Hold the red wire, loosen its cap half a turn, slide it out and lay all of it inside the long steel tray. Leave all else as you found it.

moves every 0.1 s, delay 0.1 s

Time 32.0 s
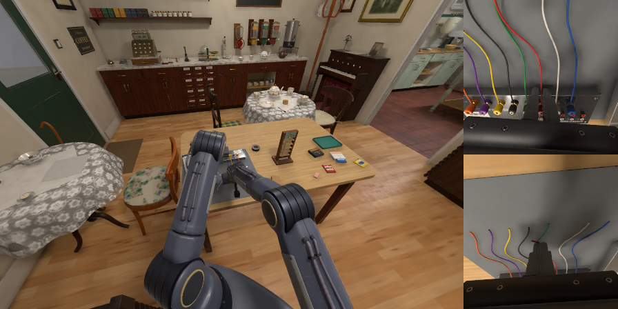C541 R497669386488587549403500475000e530579294 L479668425496596529401500486005e482572340

hold
hold
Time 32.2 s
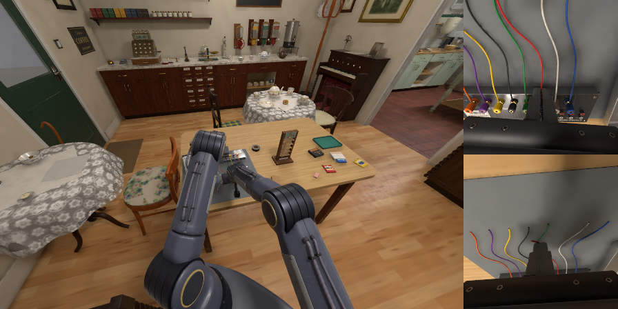C541 R497669386488587549403500475000e530579294 L479668425496595530401500486001e482572340

hold
hold
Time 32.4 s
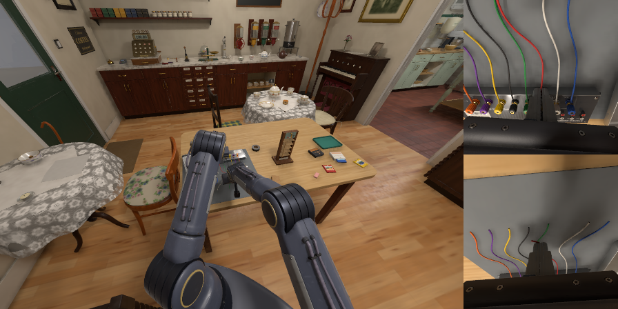C541 R497669386488587549403500475000e530579294 L479668425496595530401500486001e482572340

R501499496 L501499498
R502499493 L501499496
